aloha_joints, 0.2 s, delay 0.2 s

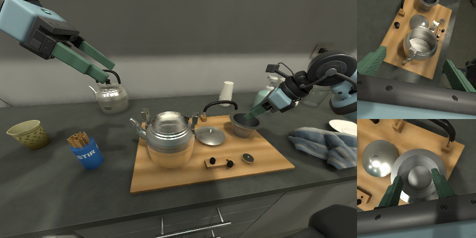R joints 93 79 -43 114 -84 84 4, 475 -385 116, 48 28 -83, 51 -86 1, 56. L joints 139 35 -80 83 -47 77 -27, 491 61 291, 4 -71 -70, -100 -7 0, 110. Torso joints 443. Base. Head -15 34. Camera 179 -23 347, 80 -21 -56, -26 -97 0
[2.432, 0.603, -1.390, 1.456, -0.822, 1.340, -0.474, 1.00, 1.625, 1.381, -0.748, 1.988, -1.471, 1.462, 0.065, 0.51, 0.443, 0.000, 0.000, 0.000, -0.262, 0.596]

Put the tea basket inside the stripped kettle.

[2.432, 0.603, -1.390, 1.456, -0.822, 1.340, -0.475, 1.00, 1.615, 1.381, -0.752, 1.989, -1.477, 1.449, 0.063, 0.51, 0.443, 0.000, 0.000, 0.000, -0.262, 0.594]
